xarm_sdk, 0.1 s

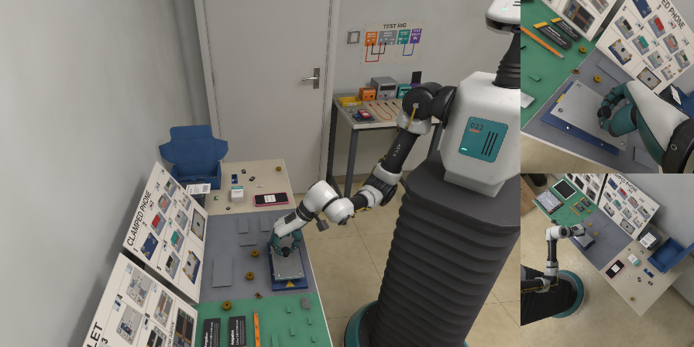R 442 -348 72, 1 0 -100, 76 -65 1, 20, tips 15 31 123, 24 65 125, 6 65 125, -10 43 56, -22 42 51. Base. Camera 991 143 839, -57 -62 -54, -71 70 -4
arm.set_servo_cartesian([441.7, -347.9, 71.7, 179.5, -0.4, 49.7])
arm.set_gripper_position(174)
arm.move_thumb(15.2, 30.5, 123.4)
arm.move_index(23.9, 65.3, 124.9)
arm.move_middle(5.9, 64.9, 124.7)
arm.move_ring(-10.0, 42.9, 55.9)
arm.move_little(-21.8, 41.5, 50.9)
base.move(0.0, 0.0, 0.0)

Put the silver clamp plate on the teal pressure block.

arm.set_servo_cartesian([441.3, -348.0, 70.9, 179.4, -0.5, 49.7])
arm.set_gripper_position(42)
arm.move_thumb(16.4, 48.5, 117.4)
arm.move_index(22.6, 56.9, 122.5)
arm.move_middle(5.7, 56.3, 122.1)
arm.move_ring(-10.2, 43.2, 55.7)
arm.move_little(-21.1, 40.7, 51.6)
